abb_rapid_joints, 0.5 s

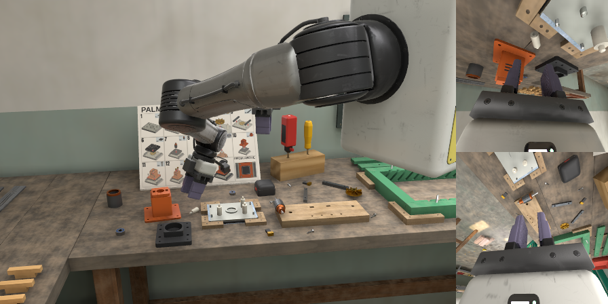R joints 88 19 -98 97 87 -82 34, 499 -19 259, 0 0 -100, 69 -72 0, 22. L joints 74 12 -110 57 71 -81 -39, 613 163 71, 2 43 -90, -100 6 0, 38. Torso joints 486. Base. Camera -354 673 564, 79 -53 -32, -56 -83 -2
T_ROB_R: MoveAbsJ [88.3,19.2,-97.7,97.3,87.4,-81.8,34.4], vmax, fine, tool0;
T_ROB_R: g_MoveTo 21.9;
T_ROB_L: MoveAbsJ [74.1,11.8,-110.5,57.3,71.0,-81.2,-39.1], vmax, fine, tool0;
T_ROB_L: g_MoveTo 38.4;
Set_torso [485.9];
Set_base [0.0,0.0,0.0];

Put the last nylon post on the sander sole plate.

T_ROB_R: MoveAbsJ [88.3,19.2,-97.7,97.2,87.4,-81.7,34.3], vmax, fine, tool0;
T_ROB_L: MoveAbsJ [68.6,8.0,-110.4,47.5,69.0,-76.8,-42.5], vmax, fine, tool0;
Set_base [0.1,0.0,0.0];
